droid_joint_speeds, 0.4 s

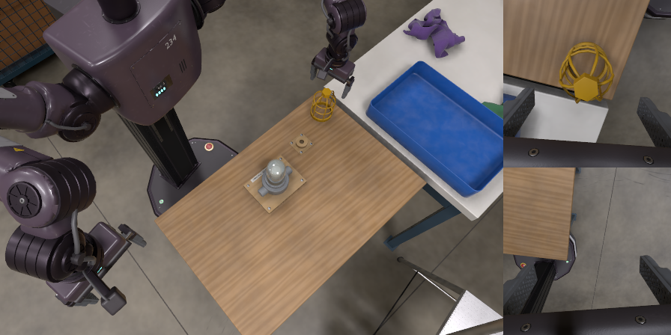R joints 3 146 7 104 -81 56 111, 383 -392 471, 0 0 -100, 0 -100 0, 110. L joints 120 76 -132 112 -76 2 31, 401 382 158, 0 0 -100, -100 3 0, 110. Torso joints 779. Base. Camera 637 -293 1095, -26 29 -92, 80 60 -4

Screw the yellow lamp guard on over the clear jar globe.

[0.00, 0.00, 0.00, 0.00, 0.00, -0.01, 0.01, 0.00, -0.24, -0.05, 0.07, -0.06, 0.14, -0.07, 0.10, 0.00, 0.002, 0.000, 0.000, 0.000]
